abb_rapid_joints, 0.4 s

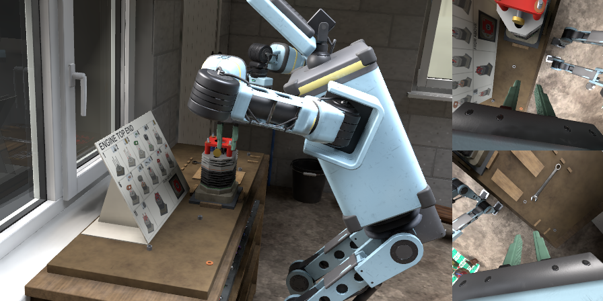R joints 147 86 -99 131 -77 102 -9, 349 -388 272, 0 0 -100, 82 -57 0, 24. L joints 135 37 -90 129 -75 89 3, 363 118 259, 1 -1 -100, -100 -1 -1, 30. Torso joints 363. Base. Camera 128 1473 665, 16 -94 -29, -98 -19 7
T_ROB_R: MoveAbsJ [146.6,86.3,-98.7,130.7,-76.8,102.2,-9.4], vmax, fine, tool0;
T_ROB_R: g_MoveTo 24.0;
T_ROB_L: MoveAbsJ [135.1,36.9,-89.8,129.5,-75.4,88.9,3.1], vmax, fine, tool0;
T_ROB_L: g_MoveTo 30.0;
Set_torso [363.3];
Set_base [0.0,0.0,0.0];

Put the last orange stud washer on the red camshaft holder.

T_ROB_R: MoveAbsJ [147.2,86.2,-98.2,130.7,-76.3,102.8,-9.2], vmax, fine, tool0;
T_ROB_L: MoveAbsJ [131.2,53.8,-95.4,137.8,-83.5,87.1,3.0], vmax, fine, tool0;
Set_torso [359.3];
